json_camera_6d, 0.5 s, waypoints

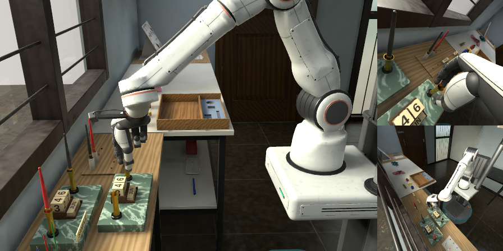R -188 109 1038, 1 92 39, -38 -36 85, 27, tips 21 42 176, 34 90 178, 9 90 178, -14 57 94, -31 56 84. Base. Camera 592, -1 -92 -39
{"arm": {"position": [-0.188, 0.109, 1.038], "rotation": [-0.926, 0.157, -0.344, -0.378, -0.361, 0.853], "gripper": 0.027, "thumb": [0.021, 0.042, 0.176], "index": [0.034, 0.090, 0.178], "middle": [0.009, 0.090, 0.178], "ring": [-0.014, 0.057, 0.094], "little": [-0.031, 0.056, 0.084]}, "base": [0.000, 0.000, 0.000]}

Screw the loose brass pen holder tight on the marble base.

{"arm": {"position": [-0.186, 0.097, 1.033], "rotation": [-0.790, 0.239, -0.564, -0.613, -0.304, 0.729], "gripper": 0.027, "thumb": [0.021, 0.042, 0.176], "index": [0.034, 0.090, 0.178], "middle": [0.009, 0.091, 0.178], "ring": [-0.014, 0.057, 0.094], "little": [-0.030, 0.055, 0.085]}, "base": [0.000, 0.000, 0.000]}
